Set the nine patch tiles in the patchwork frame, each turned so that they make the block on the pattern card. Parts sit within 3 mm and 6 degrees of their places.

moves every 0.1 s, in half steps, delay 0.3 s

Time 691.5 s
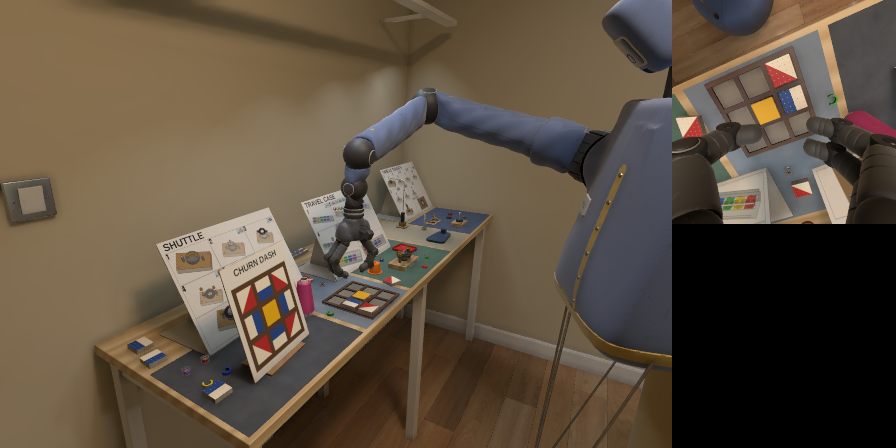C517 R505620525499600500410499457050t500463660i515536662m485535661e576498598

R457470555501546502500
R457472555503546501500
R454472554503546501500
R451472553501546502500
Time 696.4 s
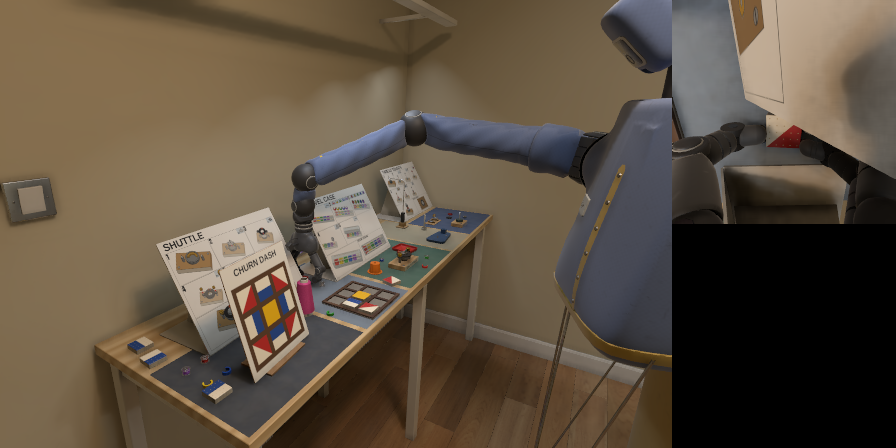C517 R468643558500600500422500563037t500469659i515529660m485529661e564517592

R503480497500498500500i500498499
R508460494500496500500m500497499
R524440489500490500500
R541426484502482499500e524456515
R560426477502470499500e533448520
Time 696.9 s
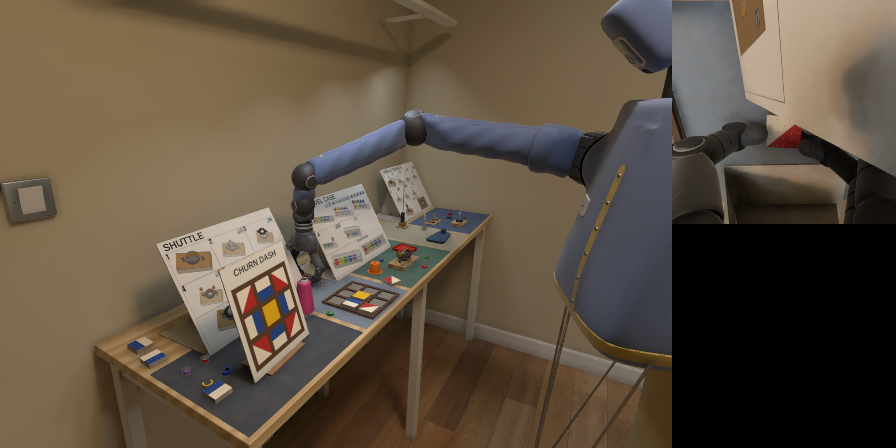C517 R468641558500600500421500562037t500470659i515529660m485529660e565515592

R571436472502462499500e540456526
R575452471500458500500e541468528
R571468468499456498500e534476522
R567480469500454496500e528484518
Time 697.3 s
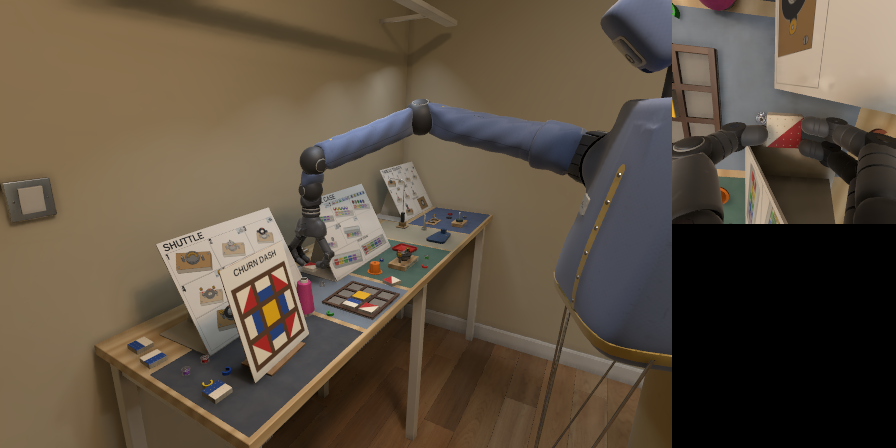C517 R478626554499600501412499547037t500470659i515529660m485529660e574504598

R566488470501454497500e524488515
R563490469499454498500e524490515
R565494468499454498500e524490515
R564498471499456498500e522494514
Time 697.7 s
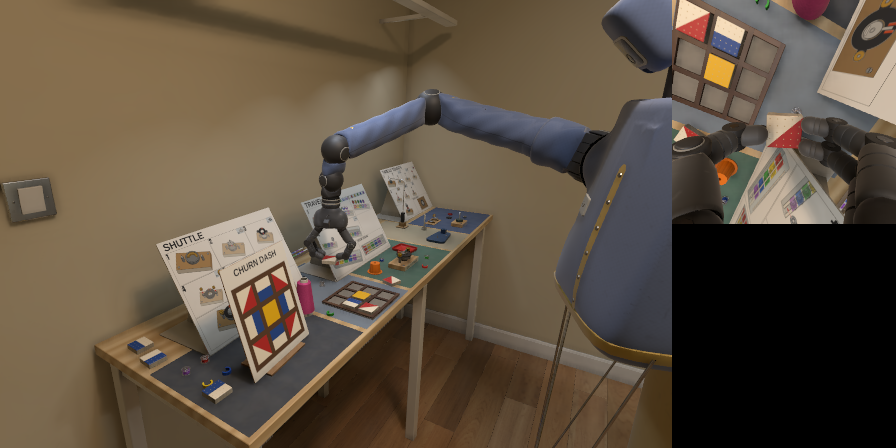C517 R495620547499600501401498510037t500470659i515529660m485529660e582498603

R561500470499456498500e518496511
R559504471499456498500e515500509
R560508473499454498500e516502510
R558512474499454498500
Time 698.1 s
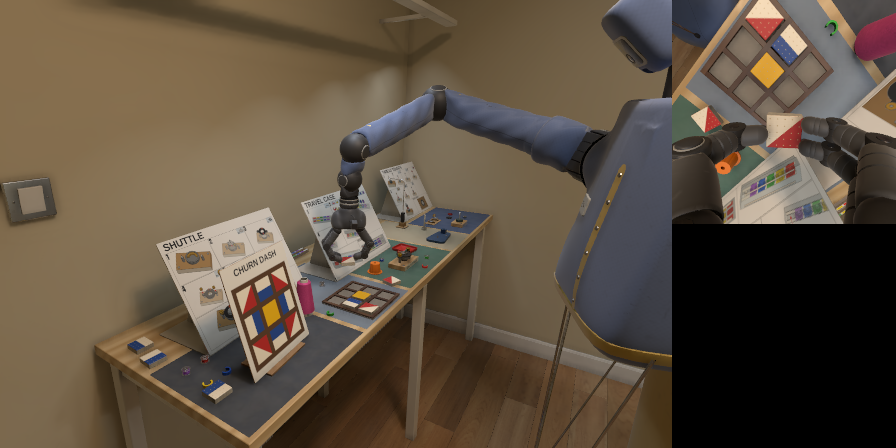C517 R507619542499600500402499480037t500470659i515529660m485529660e587495606

R557516472499456498500
R556524473501458497500
R550528475501460497500
R543530478499466498500e502514505
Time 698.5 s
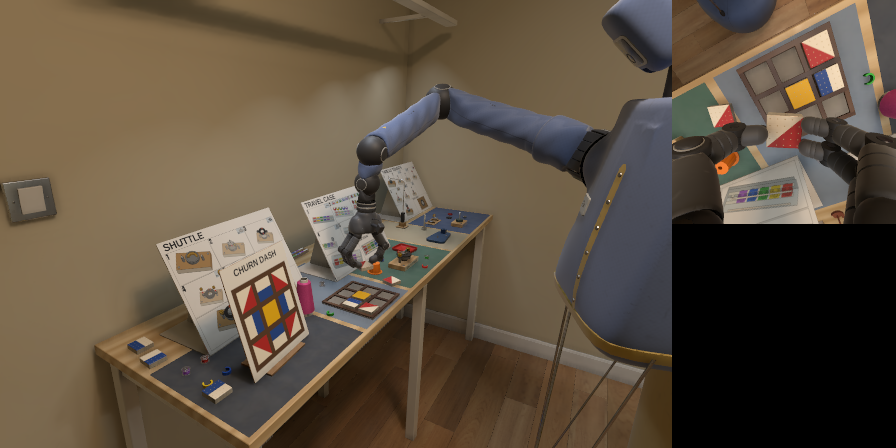C517 R520622536499600500415499447037t500470659i515529660m485529660e590496609

R537532481500472500500e500514504
R530534484500476500500e498520505
R521536488500482500500e495522504
R514530492500490500500
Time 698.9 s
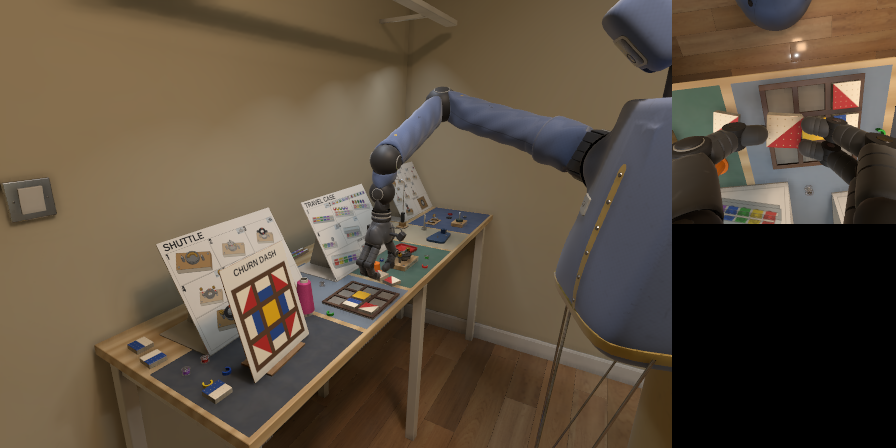C517 R531629532500600500434500425037t500470659i515529660m485529660e590498609

R506520495
R503510497
hold
hold
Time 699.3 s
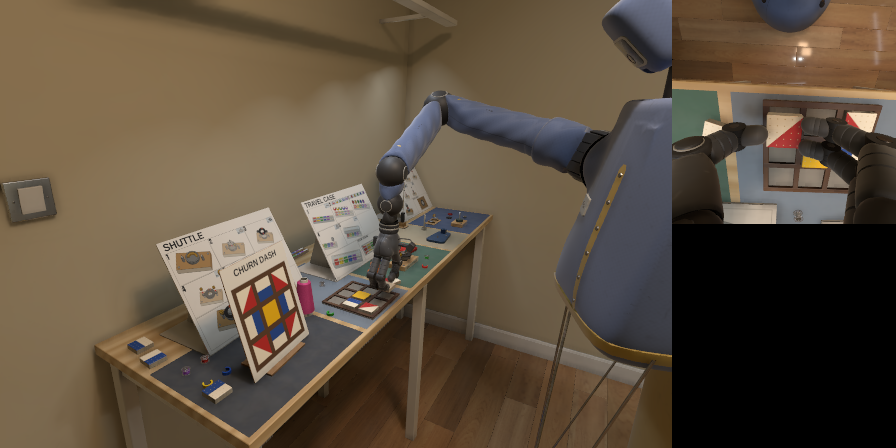C517 R535637530500600500443500418037t500470659i515529660m485529660e588502609

hold
hold
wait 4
R500502500500498500500
R500506500
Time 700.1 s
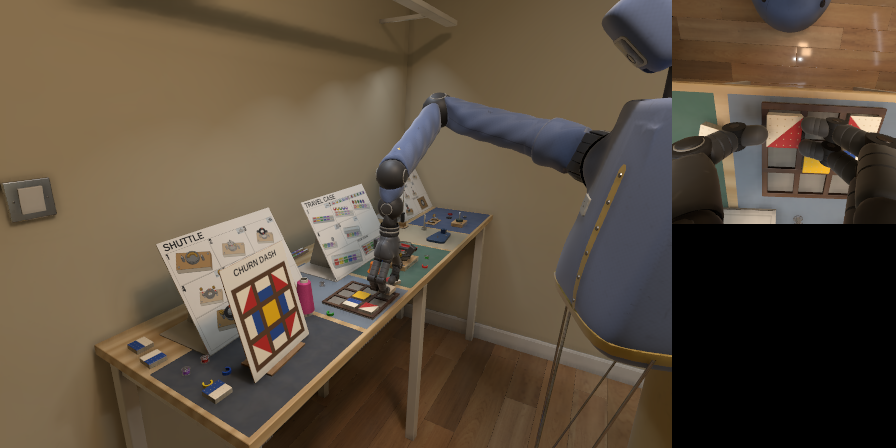C517 R535638530500600500443500418037t500470659i515529660m485529660e588502609

R499510498
R501510497
R501510497
R501510497
R501506497
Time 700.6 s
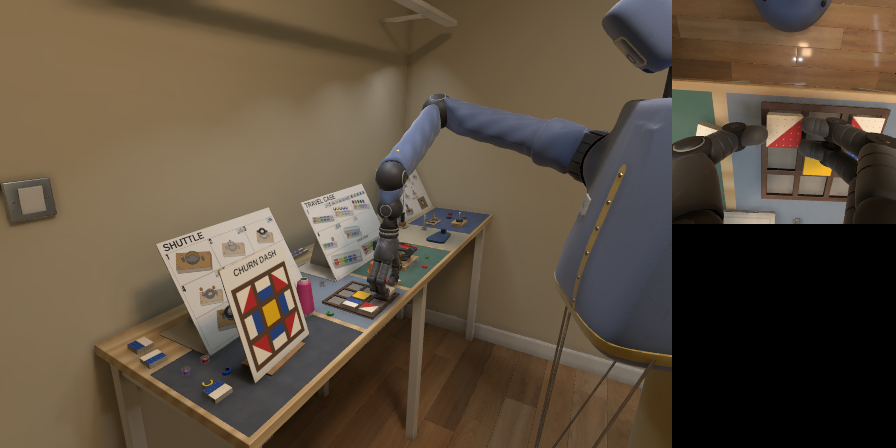C517 R534640530500600500444500417037t500470659i515529660m485529660e588504609

R501502497
hold
hold
hold
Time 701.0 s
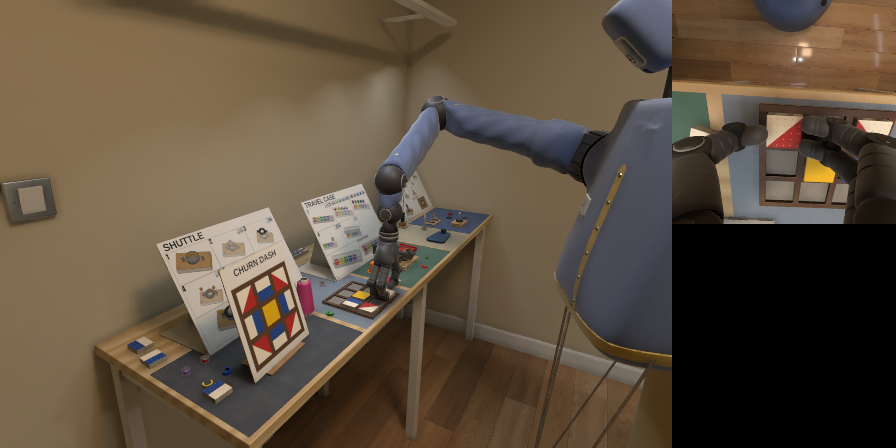C517 R534642530500600500444500417037t500470659i515529660m485529660e587505609

R502496499t500502500i500499500m500499500
Rt500499500i500499500m500499500
R501496497t500498500i500502500m500502500
R501496497t500497500i500503500m500503500
Rt500497500i500504500m500504500
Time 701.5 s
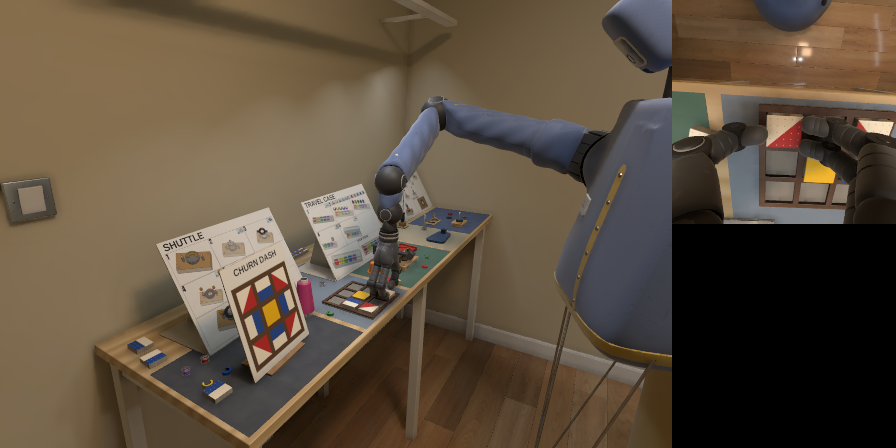C517 R534642530500600500444500417037t500470659i515529660m485529660e587505609

hold
R501494497
R502480499t500499500
R502460504
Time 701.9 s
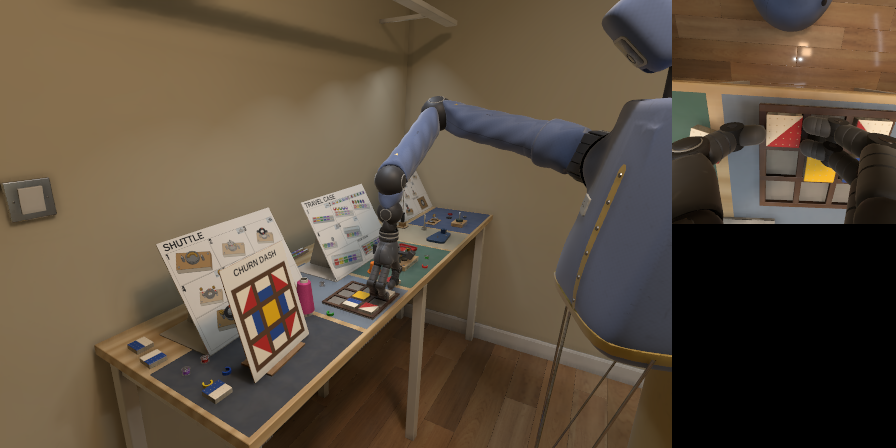C517 R534642530500600500444500417043t500467659i515532660m485532660e587505609

R507442516500506500500e535468515
R516432535500514500500t500498501i500503501m500503501e555464524
R524444562500522500500e576482538
R529464583499530498500t500498501i500502501m500502501e592498548
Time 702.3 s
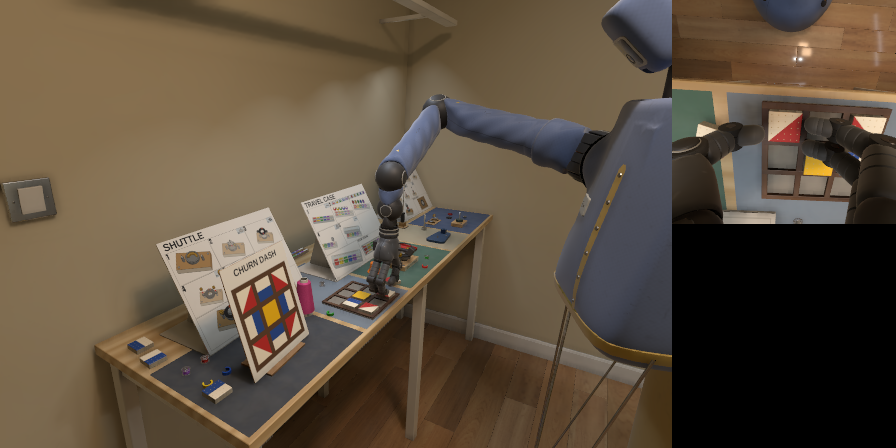C517 R535634532500600500442500419045t500466659i515533660m485533660e591501611

R528490586501530497500
R524512573502526499500
R517528547502518499500
R512534526502510499500
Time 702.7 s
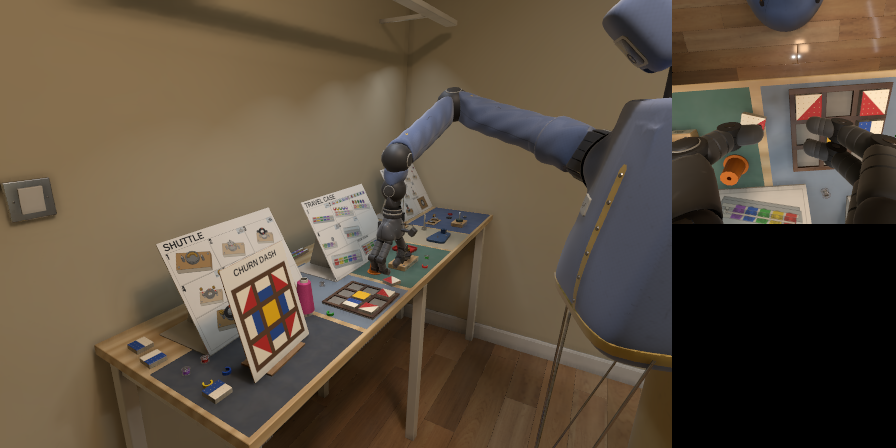C517 R540626546500600499429499430049t500464660i515535661m485535661e609499620

R504530509
R503522501501502502500
R501510497
hold
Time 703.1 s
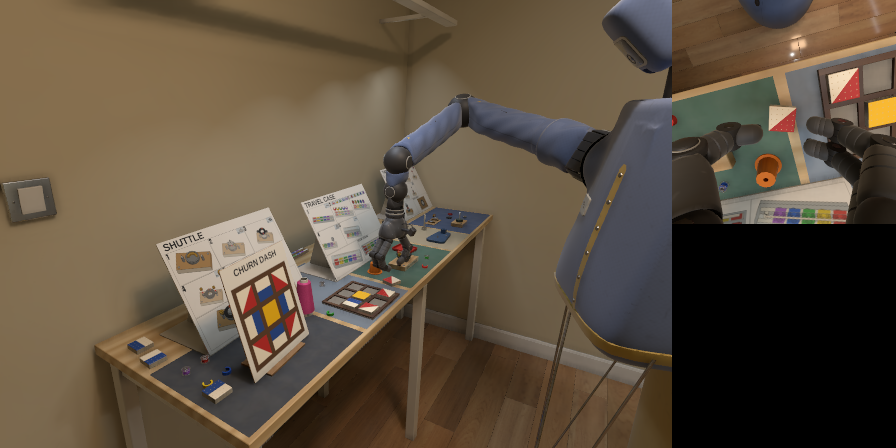C517 R543634556501600500421500439050t500463660i515535661m485535661e614504624

hold
hold
hold
hold
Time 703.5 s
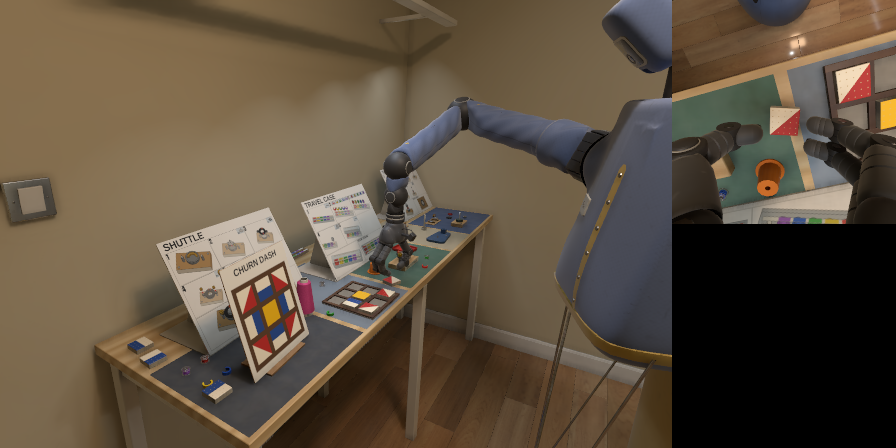C517 R543635556500600500421500439050t500463660i515535661m485535661e615505624

hold
R501506497e494502496
R500516496500498500500
R501522497
R501526497e498532505
R501522497e501542508
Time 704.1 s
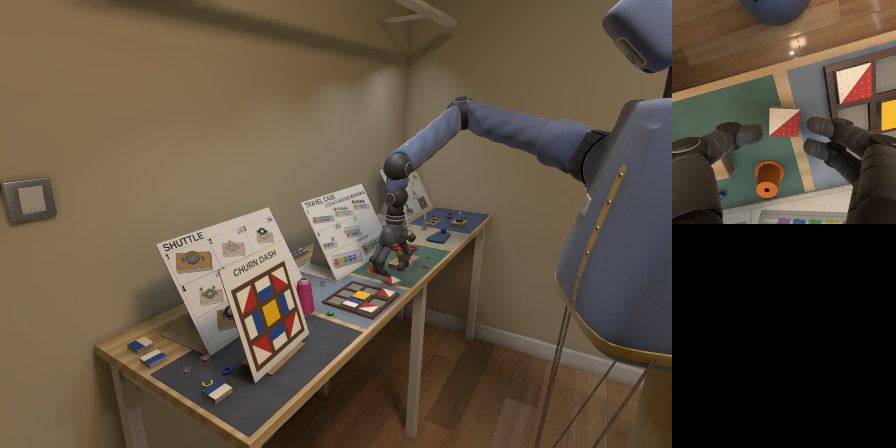C517 R543638556500600500421500438050t500463660i515535661m485535661e613505623

R502516499t500504499i500496499m500496499e502534505
R501508497t500505499i500495499m500495499e504520505
hold
Rt500504499i500494499m500494499
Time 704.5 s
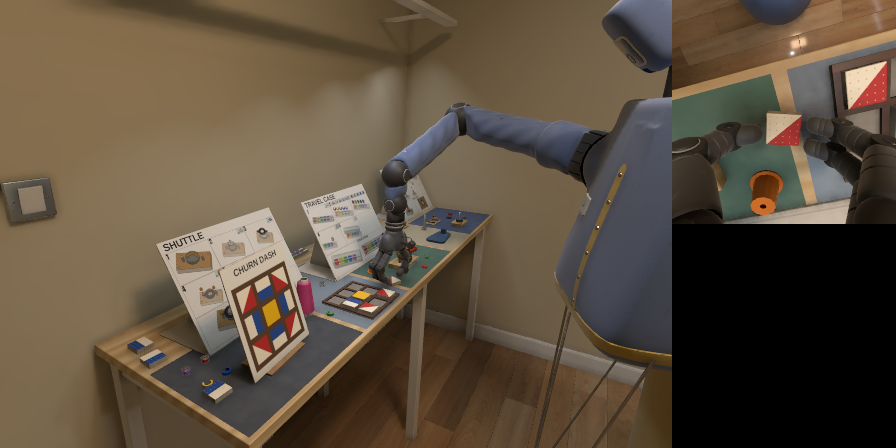C517 R543643556500600500421500439046t500465659i515534661m485534661e613512624

Rt500505500i500495500m500494500
R502498499t500502500i500499500m500499500
Rt500503499i500499499m500499499
R501496497t500503498m500498498
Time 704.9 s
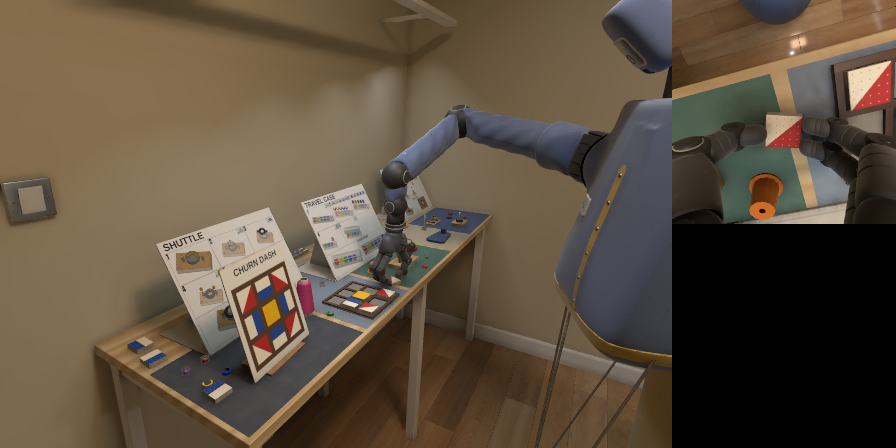C517 R543643556500600500421500439037t500469659i515529661m485529661e613513624

R499478498500498500500i500497499
R497458497500494500500t500503499
R490442493502480499500m500497499
R485436491502468499500
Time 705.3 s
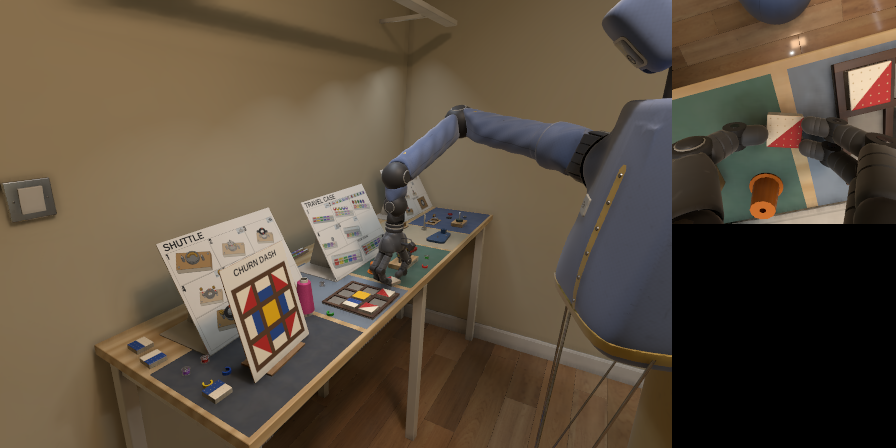C517 R543642556500600500421500438037t500470659i515529660m485529660e613512625

R477442488500460500500e490464487
R474454490500454500500
R472464491502452499500
R474470490502452499500
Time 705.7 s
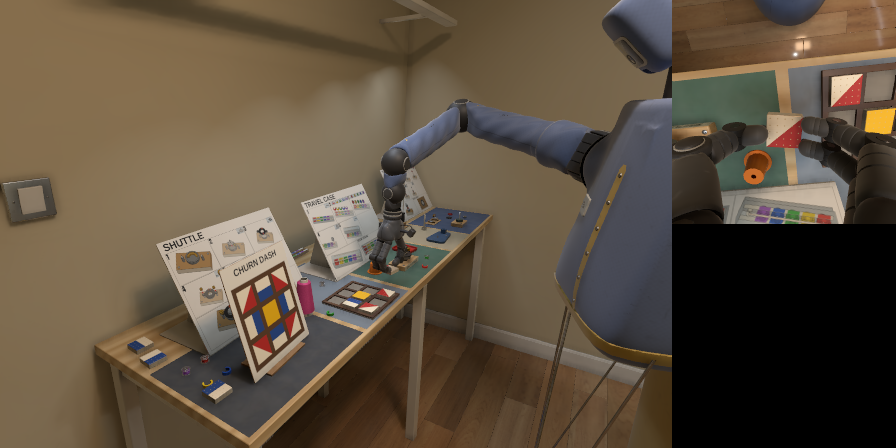C517 R539629555500600500437500422037t500470659i515529660m485529660e613505623

R473476488500452500500
R473480488500452500500e478486486
R473486488502452499500e476484485
R473488488503452501500e476488485
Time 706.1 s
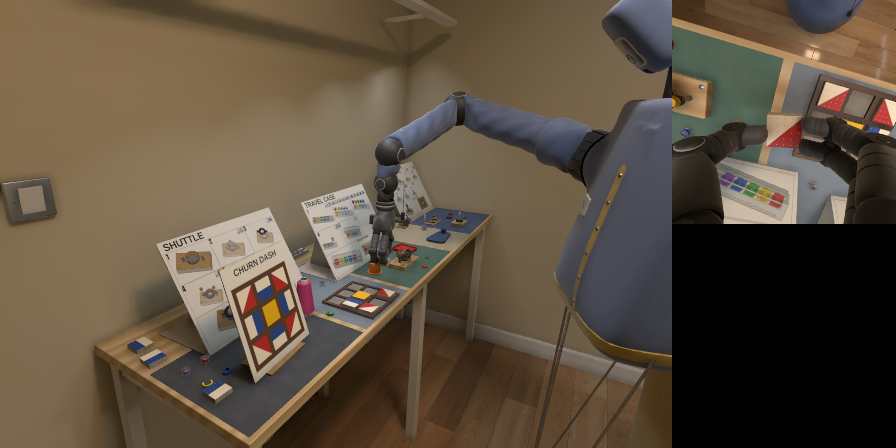C517 R533623553500600500470500405037t500470659i515529660m485529660e608500620

R473494488501452502500e479494488
R473498488500452500500e476496487
R473504488500452500500e474498486
R471506489501452502500
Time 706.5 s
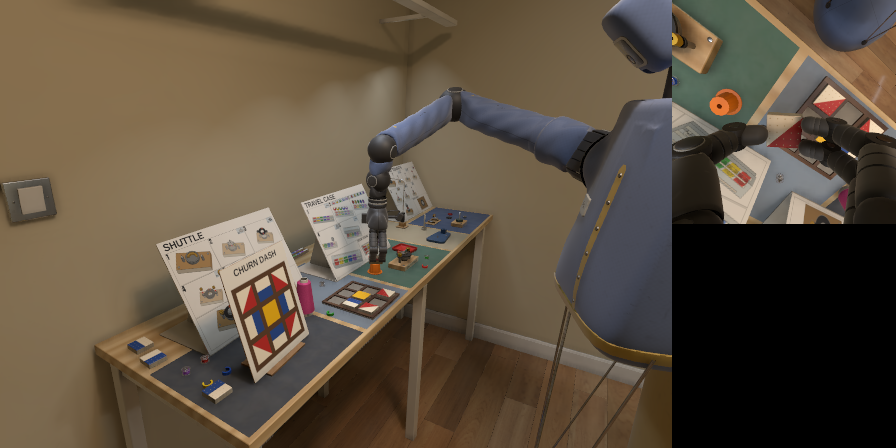C517 R526621550500600500512500401037t500470659i515529660m485529660e603497616

R473510488501452502500
R474514490500452500500
R475518489500454500500e473502484
R475522489501456502500
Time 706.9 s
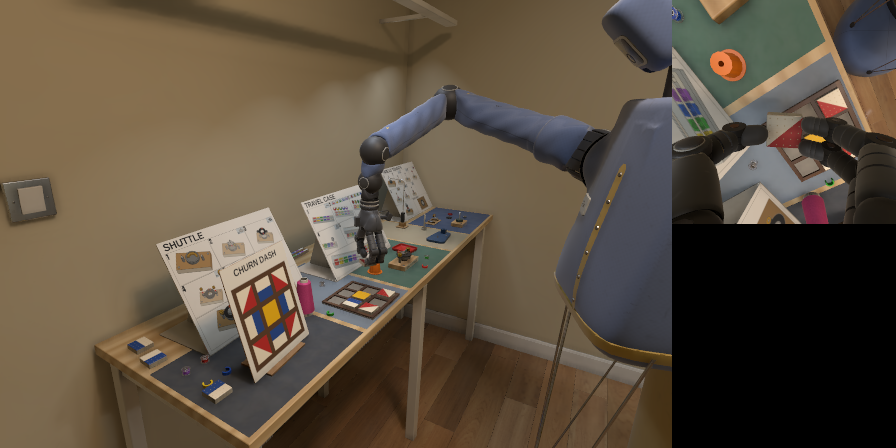C517 R520623549500600500543500410037t500470659i515529660m485529660e596496612

R477524488501460502500
R481526491501466502500
R486530493501472502500
R491534495500480500500
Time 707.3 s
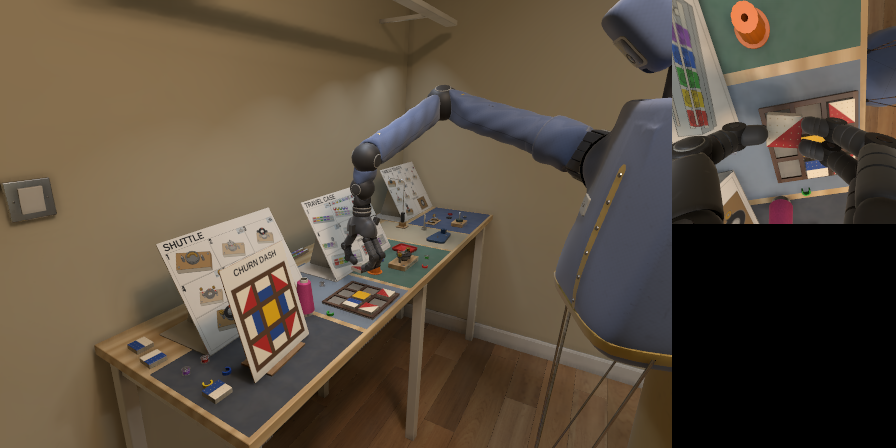C517 R514629547500600500571500430037t500470659i515529660m485529660e590497608

R494530496500488500500
R498522496
R501510497
hold
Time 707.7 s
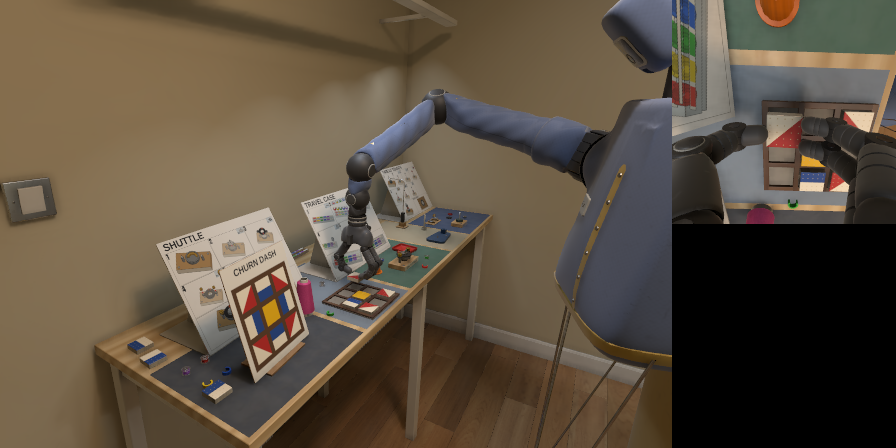C517 R511636546500600500582500443037t500470659i515529660m485529660e586500607

R501496497
hold
hold
hold
hold
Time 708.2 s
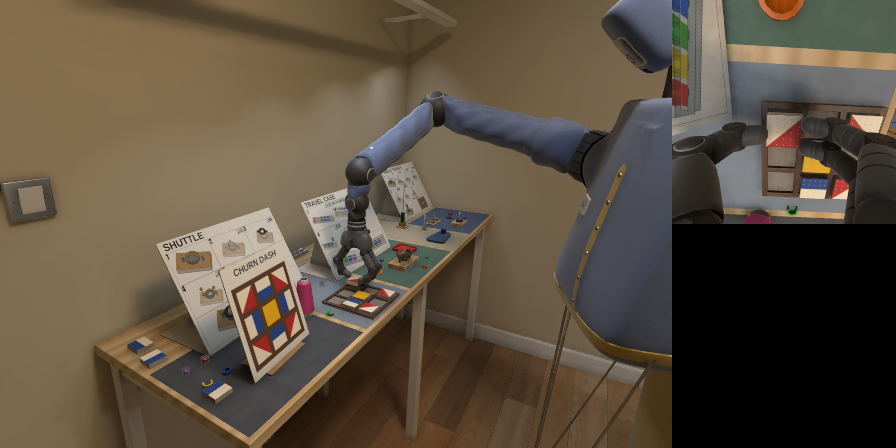C517 R511638546500600500582500443037t500470659i515529660m485529660e585501607

Rt500504498i500498499m500498500
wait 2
R502500499500498500500
R502506499
R501508497500498500500e494504496
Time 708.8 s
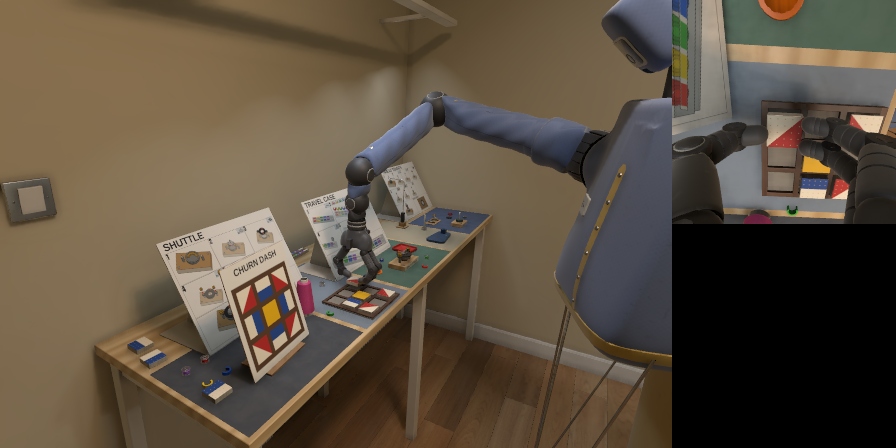C517 R511638546500600500582500443037t500470659i515529660m485529660e585501607

R501510497
R501508497
R502508499
R502504499
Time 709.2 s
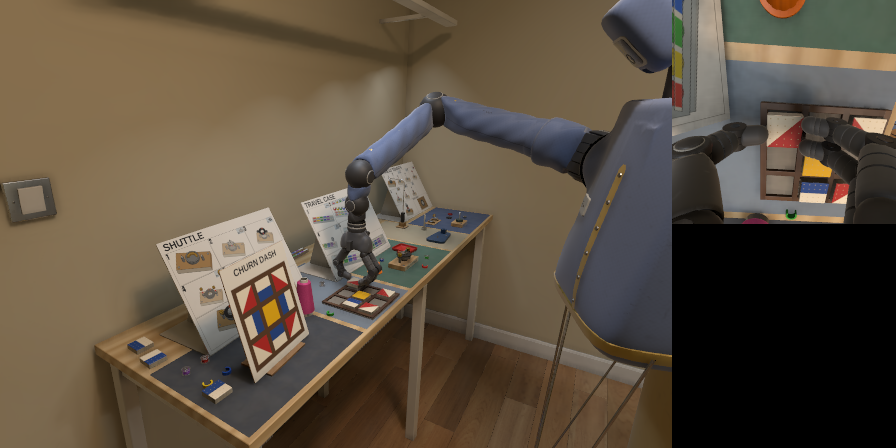C517 R511640546500600500583500444037t500470659i515529660m485529660e585502606

R501502497
hold
hold
hold
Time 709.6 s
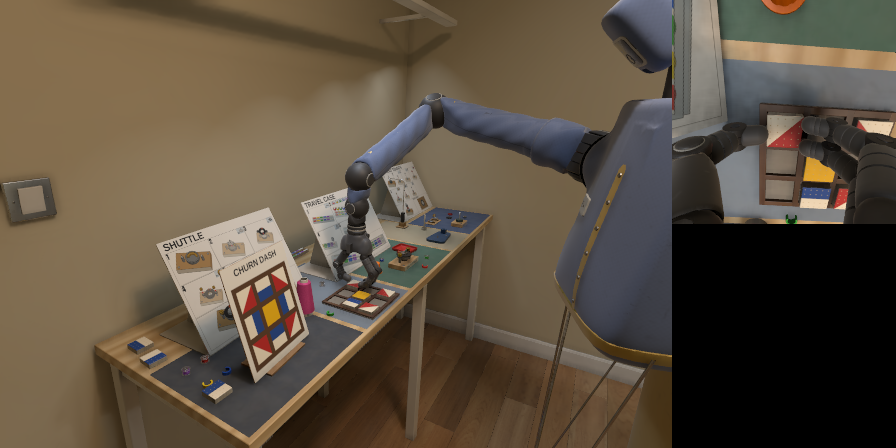C517 R511642546500600500583500444037t500470659i515529660m485529660e584503606

Rt500502499i500499499m500499499
R502496499t500499500i500499500m500499500
R501494497t500498500i500502500m500502500
R501490497t500497500i500503500m500503500
R502478499t500496500i500504500m500504500
R505462502500502500500t500496500i500503500m500503500
R509438509500510500500t500496501i500503501m500504501
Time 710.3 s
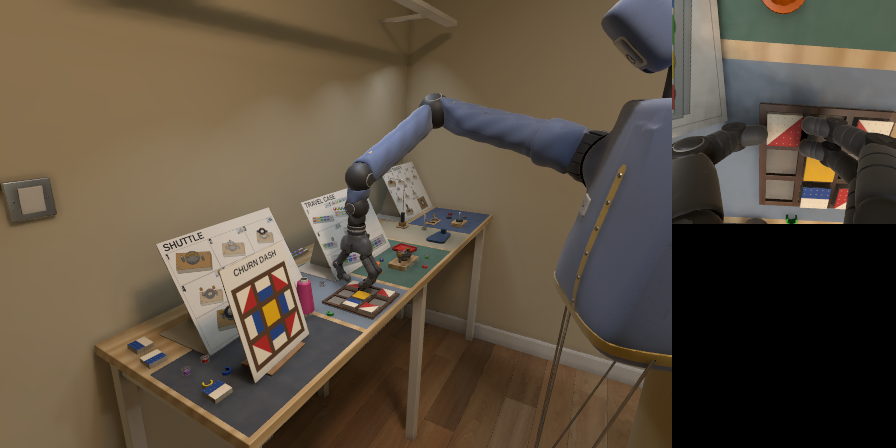C517 R511641546500600500583500444040t500468658i515531660m485531660e584503606

R515416519500518500500e540462515
R525406537500528500500t500498501i500502501m500502501e556460523
R534404551500538500500e571466531
R539410557500544500500e573474530
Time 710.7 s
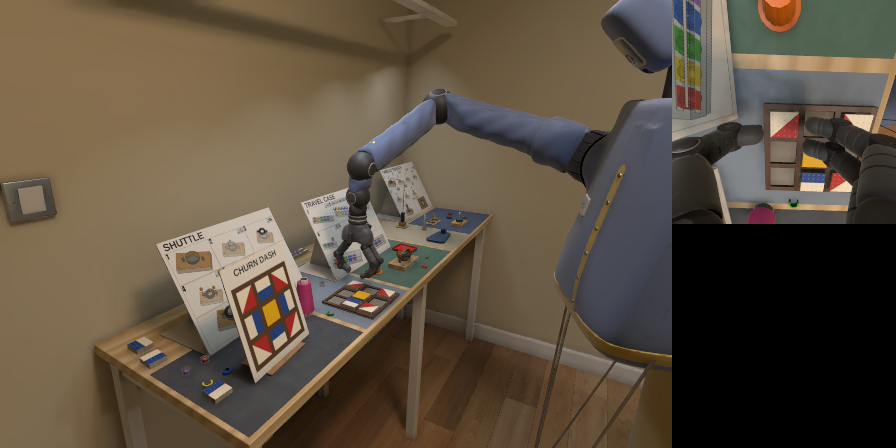C517 R513629549500600500578500438048t500464659i515534661m485535661e591496609

R538418560501546497500e570482530
R536426556501544497500e567486527
R535432552501540497500e563486522
R531440545501536497500e555490519
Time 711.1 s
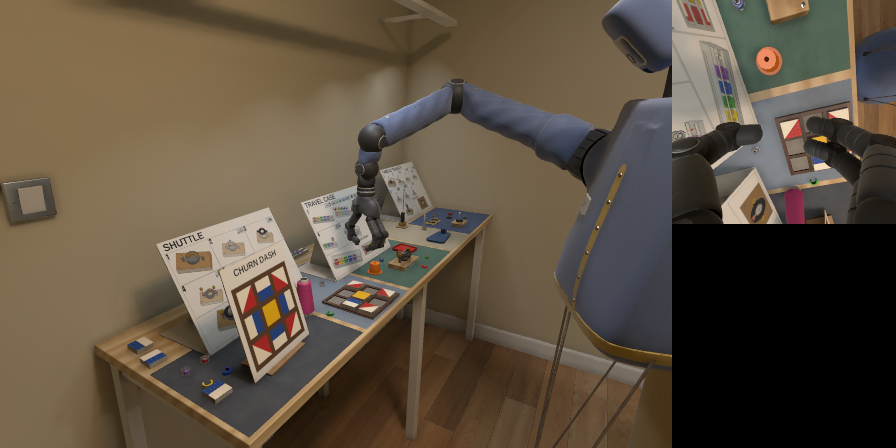C517 R521609561499600500555500416050t500463660i515535661m485536662e608489616

R526448539502532499500e543492513
R520456530502526499500e536480506
R517466523501520497500e525470497
R512474517501514497500e519478498
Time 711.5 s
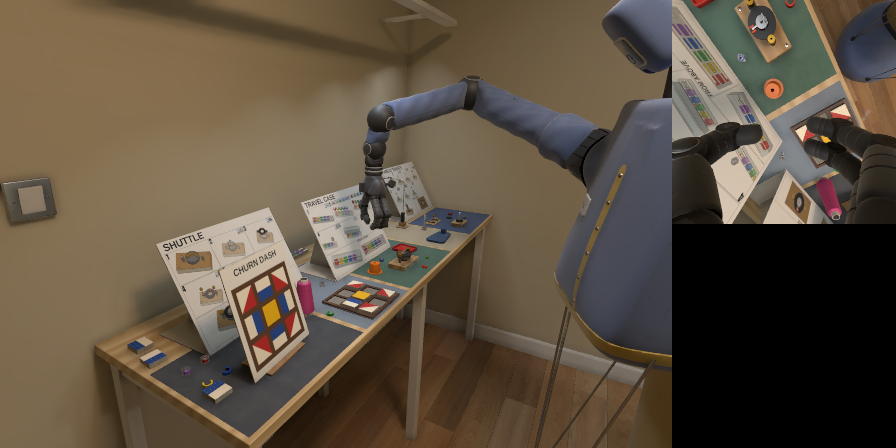C517 R527596572499600500529500404050t500463660i515535661m485536662e621486621

R509482509502508499500e512494501
R506490504500504500500e508500503
R502496499
hold
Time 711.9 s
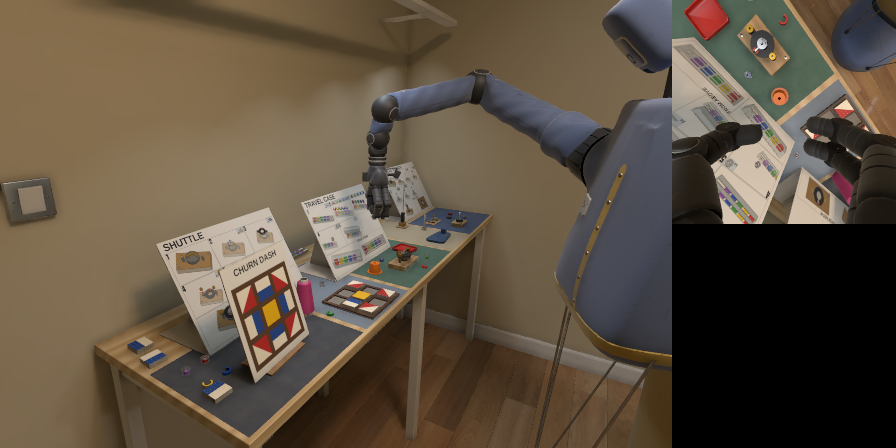C517 R530591577500600500518500402050t500463660i515535661m485536662e626482621

hold
hold
hold
hold
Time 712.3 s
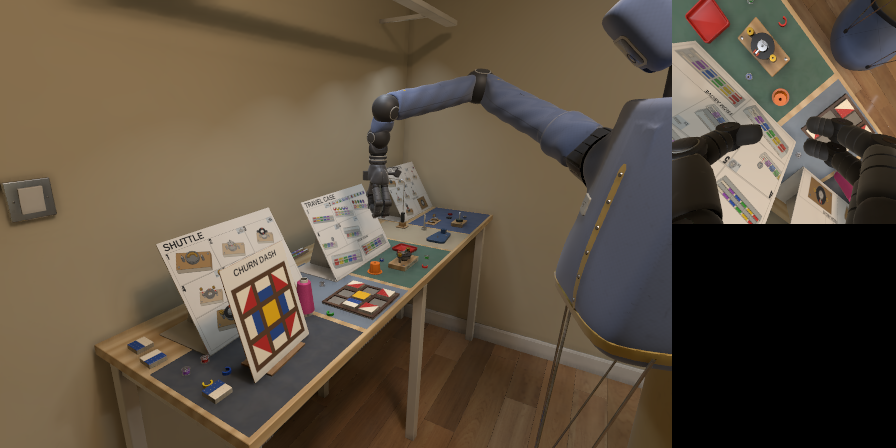C517 R530591577500600500517500402050t500463660i515535661m485536662e626481621

R503496497
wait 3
R500494496
R500482496e498490501
R501468497e498476501
R501456497e501466502
R503448497e501462502
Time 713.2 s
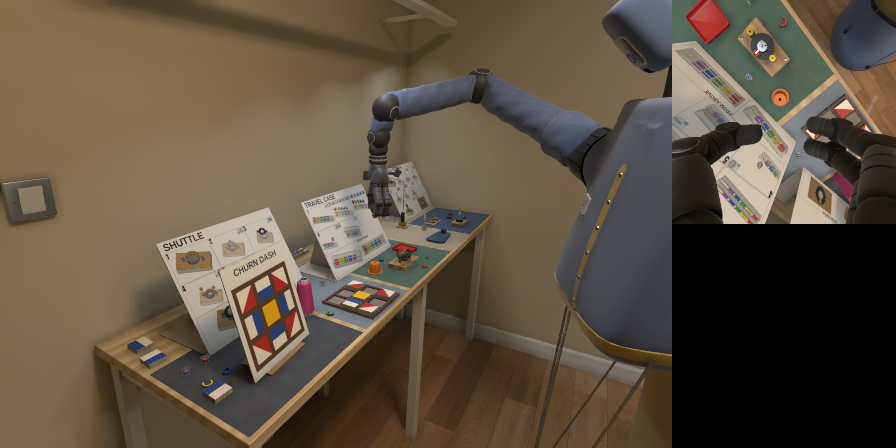C517 R530590577500600500517500402050t500463660i515535661m485536662e626480621

R501448497e501460502
R501452497e498460501
R501454497e498462501
R501456497e501464502
